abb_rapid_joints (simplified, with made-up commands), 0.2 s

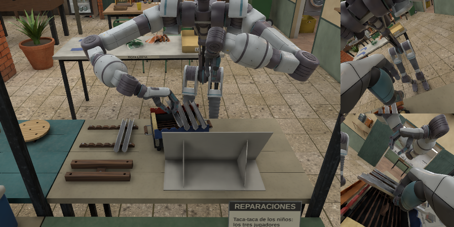R joints 83 55 -77 103 132 -61 -83, 575 -104 169, -7 39 -92, -32 86 39, 0, tips 22 53 152, 30 69 154, 6 72 154. L joints 85 41 -62 128 118 -101 -70, 386 85 287, 0 2 -100, 95 31 1, 35, tips 21 -30 153, 30 -86 155, 5 -86 155. Torso joints 505. Base. Camera 1774 147 892, -84 -17 -52, -19 98 -2
T_ROB_R: MoveAbsJ [82.6,54.6,-76.9,102.7,131.9,-60.9,-83.3], v10, fine, tool0;
T_ROB_R: g_MoveTo 0.0;
T_ROB_R: Set_thumb [21.5,52.5,151.7];
T_ROB_R: Set_index [30.1,69.4,154.3];
T_ROB_R: Set_middle [5.6,72.5,153.9];
T_ROB_L: MoveAbsJ [84.5,41.2,-62.3,128.1,118.4,-101.3,-70.4], v10, fine, tool0;
T_ROB_L: g_MoveTo 35.3;
T_ROB_L: Set_thumb [21.4,-29.9,152.9];
T_ROB_L: Set_index [30.0,-85.6,154.5];
T_ROB_L: Set_middle [5.4,-85.7,154.6];
Set_torso [504.7];
Set_base [0.0,0.0,0.0];

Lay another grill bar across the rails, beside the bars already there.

T_ROB_R: MoveAbsJ [82.6,54.7,-76.9,102.8,131.9,-61.0,-83.3], v10, fine, tool0;
T_ROB_R: Set_thumb [22.8,63.9,147.8];
T_ROB_R: Set_index [29.1,60.4,151.3];
T_ROB_R: Set_middle [6.6,68.5,151.9];
T_ROB_L: g_MoveTo 35.1;
T_ROB_L: Set_thumb [21.7,-29.3,152.9];
T_ROB_L: Set_index [30.0,-85.7,154.5];
T_ROB_L: Set_middle [5.5,-85.7,154.6];
Set_base [-0.1,0.1,0.0];
